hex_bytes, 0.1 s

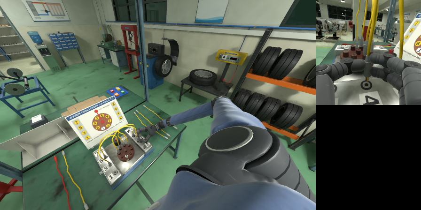R -180 802 514, -85 7 -53, -53 -3 85, 7, tips 0 -17 158, 15 10 160, -15 14 159. Base. Head -40 39. Camera 1734, 0 64 77, 100 0 0

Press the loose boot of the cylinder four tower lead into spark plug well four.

800800800800800800FFF800800800800800800800800800800800800800800
